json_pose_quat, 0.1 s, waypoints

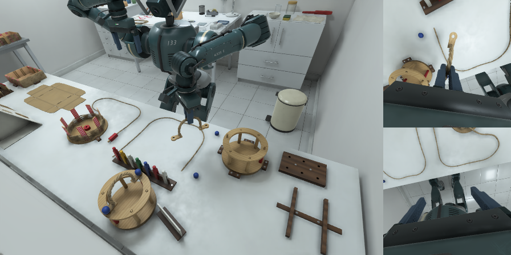R 281 -66 1105, 0 0 -100, 0 -100 0, 110. L 461 329 962, 0 -1 -100, -60 -80 1, 9. Base. Camera 893 604 1407, -61 -38 -69, -47 88 -7
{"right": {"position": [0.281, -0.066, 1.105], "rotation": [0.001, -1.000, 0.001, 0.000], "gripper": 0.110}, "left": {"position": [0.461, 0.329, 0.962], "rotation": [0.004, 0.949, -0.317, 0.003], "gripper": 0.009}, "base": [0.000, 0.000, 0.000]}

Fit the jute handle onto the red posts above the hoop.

{"left": {"position": [0.445, 0.395, 0.985], "rotation": [0.002, 0.890, -0.457, 0.003], "gripper": 0.000}}
